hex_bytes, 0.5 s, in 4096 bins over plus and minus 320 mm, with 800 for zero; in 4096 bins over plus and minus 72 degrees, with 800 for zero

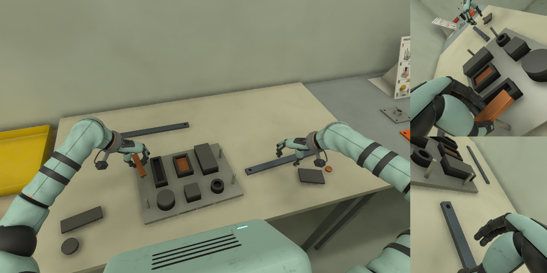R 303 648 519, 0 100 0, -74 -1 67, 47, tips 12 9 104, 17 69 105, 3 69 105. L -199 630 474, 0 100 -1, -87 0 -49, 15, tips 12 -26 104, 18 -53 105, 3 -54 105. Base. Camera 1583, 2 72 69, 100 -3 0

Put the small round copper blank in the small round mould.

58C5A282D800806A0E68D80080080080080080080080080082E6B58A77FF80190BFFB800800800800800800800800800800800800
